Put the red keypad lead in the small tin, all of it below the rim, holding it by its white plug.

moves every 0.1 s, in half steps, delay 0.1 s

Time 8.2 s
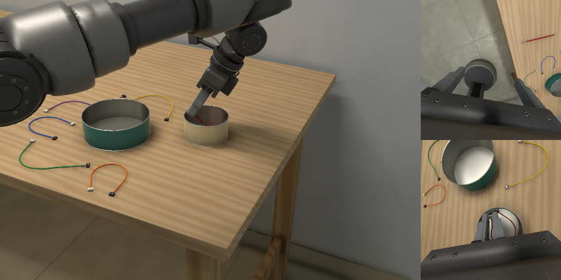C532 R494640503451587503525511596009e517552442 L338587462500600500586500551110e321504396

R506544503500532492500
R500536506500526489500
R500524506500518486500
R500512503499510490500
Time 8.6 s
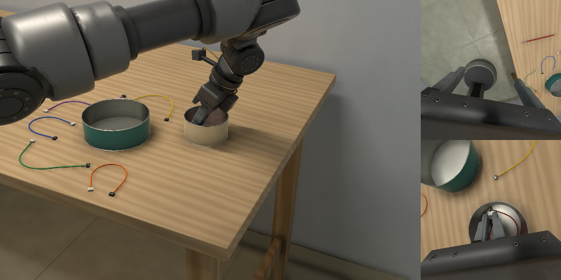C532 R495649504457589513545509589009e520554438 L338587462500600500586500551110e321504396

hold
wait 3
R500500500500500500512
hold
hold
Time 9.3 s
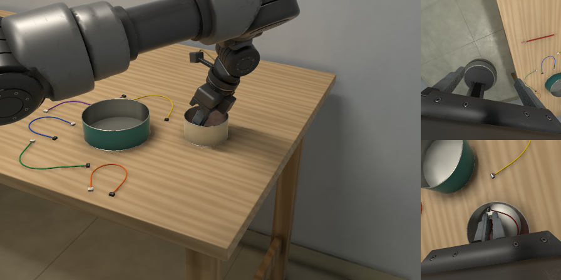C532 R495649504460591514548508587009e520554438 L338587462500600500586500551110e321504396

hold
hold
hold
R501492499
